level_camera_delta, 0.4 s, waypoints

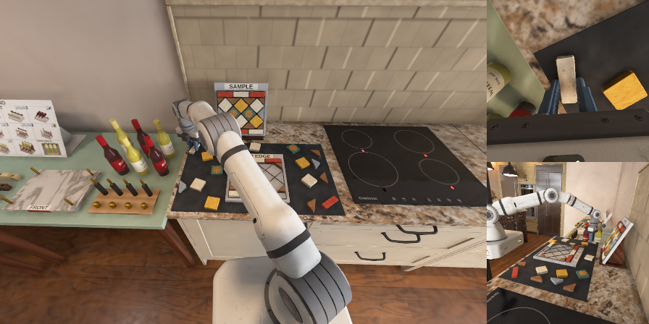R -250 671 693, 0 100 0, 94 0 -34, 24. Base. Camera 1603, 0 75 66, 100 0 0

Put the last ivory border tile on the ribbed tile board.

R500489500500500500476
